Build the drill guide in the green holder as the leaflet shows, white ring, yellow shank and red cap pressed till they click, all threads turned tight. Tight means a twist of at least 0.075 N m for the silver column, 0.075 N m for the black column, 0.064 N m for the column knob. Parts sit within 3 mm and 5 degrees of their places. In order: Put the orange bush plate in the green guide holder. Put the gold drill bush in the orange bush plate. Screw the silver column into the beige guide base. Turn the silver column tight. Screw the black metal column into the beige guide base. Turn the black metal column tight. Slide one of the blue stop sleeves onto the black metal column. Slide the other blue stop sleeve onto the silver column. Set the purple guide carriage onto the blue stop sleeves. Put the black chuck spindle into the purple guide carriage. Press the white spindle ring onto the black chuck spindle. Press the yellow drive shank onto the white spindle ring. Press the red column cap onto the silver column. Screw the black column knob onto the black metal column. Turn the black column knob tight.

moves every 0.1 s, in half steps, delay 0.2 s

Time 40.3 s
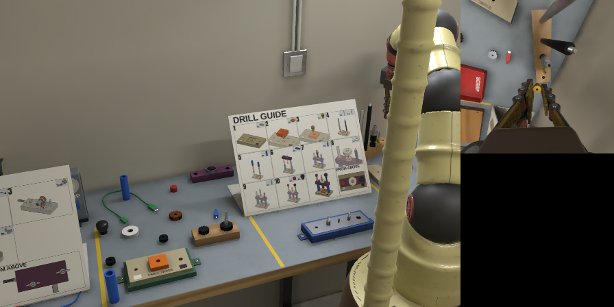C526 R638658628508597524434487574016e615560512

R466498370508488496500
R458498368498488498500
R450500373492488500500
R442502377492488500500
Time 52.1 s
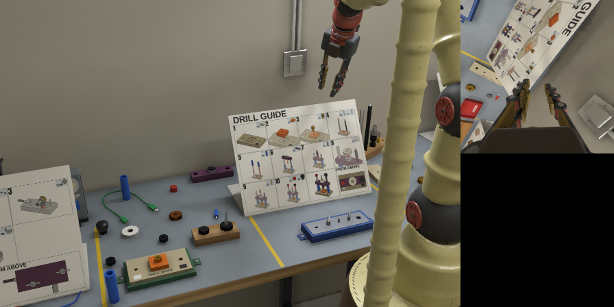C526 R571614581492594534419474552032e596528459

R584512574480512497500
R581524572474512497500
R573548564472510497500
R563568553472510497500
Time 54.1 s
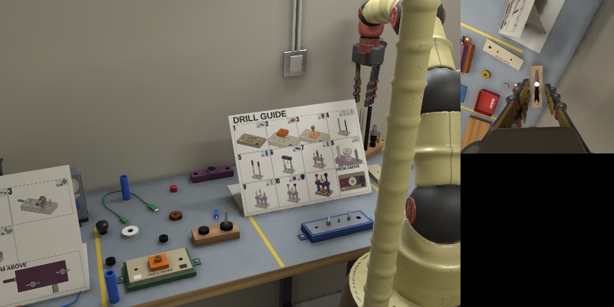C526 R608637614500600501429500571032e604552509

R498518494
R498536494
R498548496
R500544496
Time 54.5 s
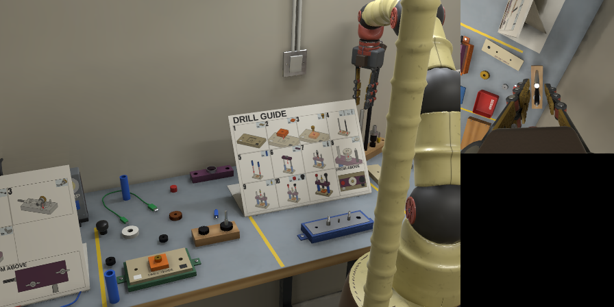C526 R607640614500600500429500571032e604553509

R500526498
R498508496
R498500496
hold
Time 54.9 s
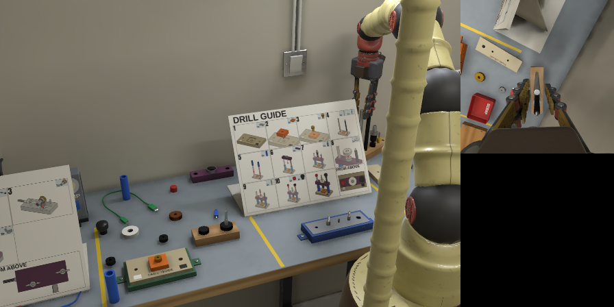C526 R608648614500600500429500571032e604555511

hold
R498496498500500500474
hold
R498496496
hold
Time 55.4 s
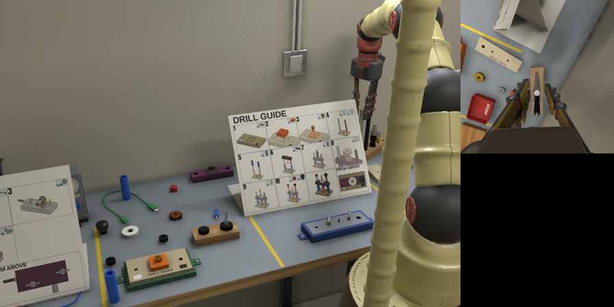C526 R607648614500600500429500571032e604555511

hold
hold
hold
hold
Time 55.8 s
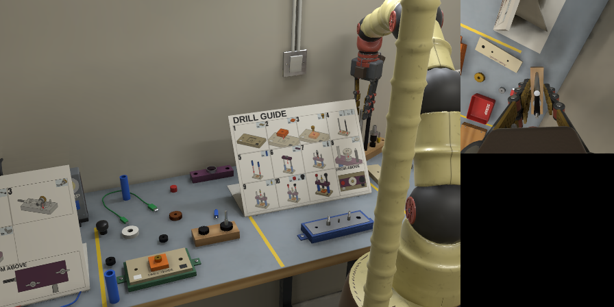C526 R607648614500600500429500571024e604555511

hold
hold
hold
hold
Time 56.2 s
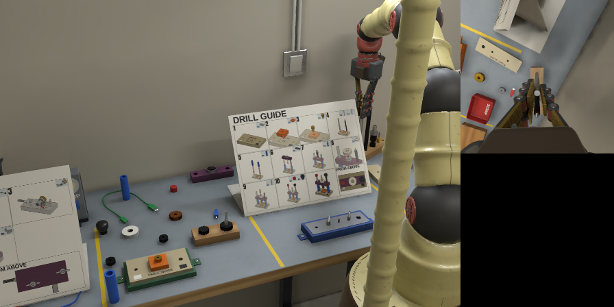C526 R607648614500600500429500571013e604555511

hold
hold
R500482498
R500462498
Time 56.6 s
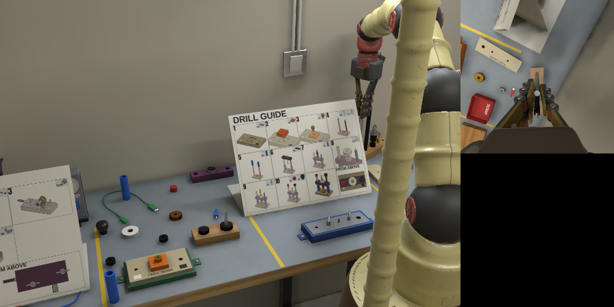C526 R607648614500600500429500571012e604555511

R498438496
R488422493504498500500
R455420488518490501500
R415430480534480502500
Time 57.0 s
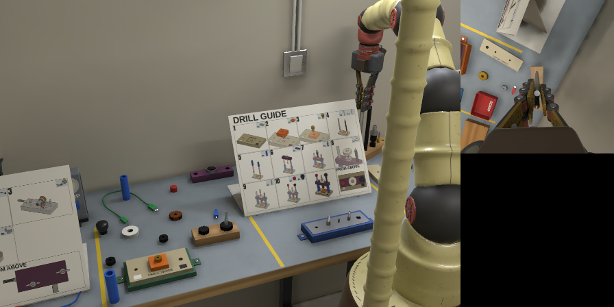C526 R607640614500600501429499571012e604553510

R385442470540474500500
R376450466538472500500
R374462464530470499500
R376466464520470499500
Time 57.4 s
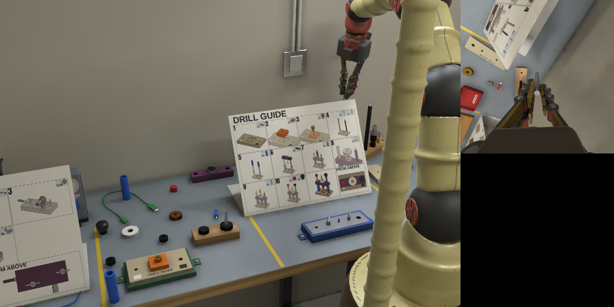C526 R588627610498597524420484557012e598540492

R376464460510470498500
R378462454504470498500
R381462446500468500500
R381460442500468500500
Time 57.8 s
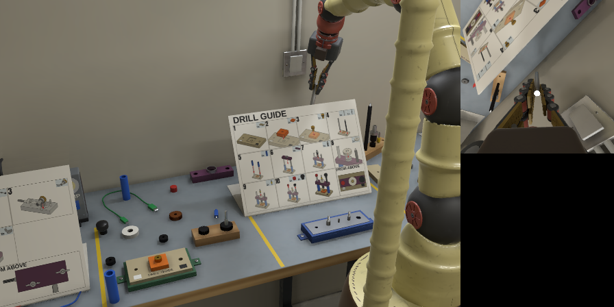C526 R565621603493593536410479539012e591534477

R383460440500470498500
R385462438500470498500
R387460434500470500500
R389460430500470500500
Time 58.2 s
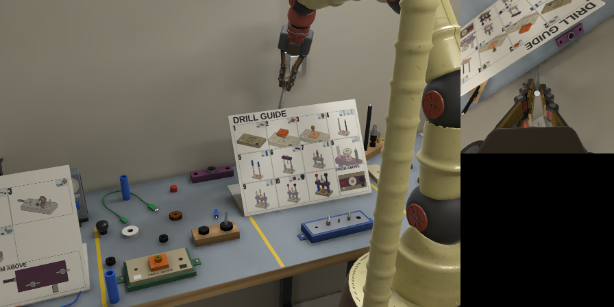C526 R536612590487593534403481515012e586531471

R394460425500468500500
R396464421500468498500
R400466419502470500500
R400474415500470500500
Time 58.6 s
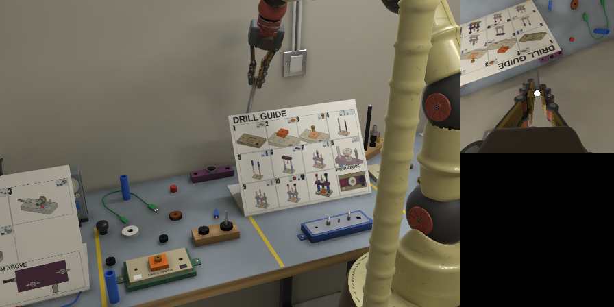C526 R512605575481593531402483493012e582530465

R404490411500468500500
R406508407500468498500
R413524404500470500500
R415532402502470500500
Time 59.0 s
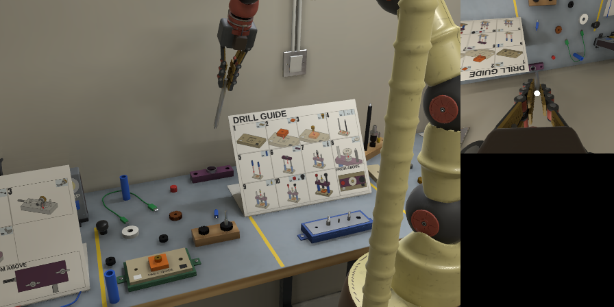C526 R491602557476593527406485471012e578529460

R419534400502468500500
R423534396500470500500
R427532394500470500500
R429534392500470500500
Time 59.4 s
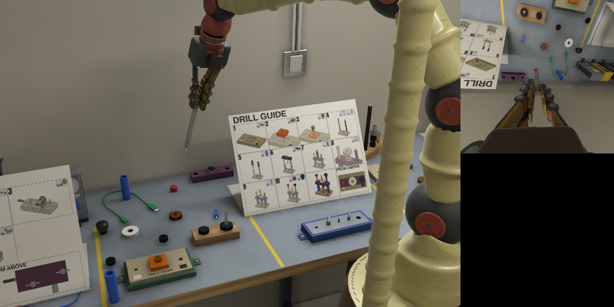C526 R474608538473593524413486453012e574529456

R433534389500470500500
R438534387500470500500
R442534385500468498500
R444536383500468494500
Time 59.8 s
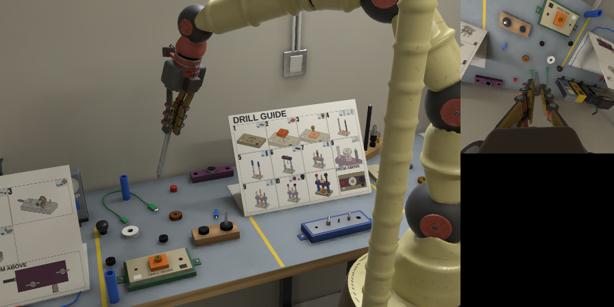C526 R457617513469593517427488433012e570530452

R448536381497470484500
R450534379493470474500
R454536382490470465500
R459542388488472463500
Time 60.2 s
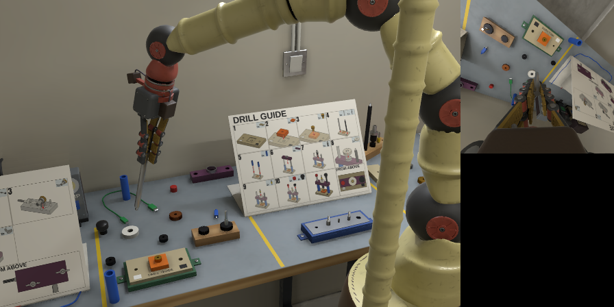C526 R445625488475596510442494419012e561533448

R474552417489480471500
R488560451493488484500
R501550482494494494500
R506532496
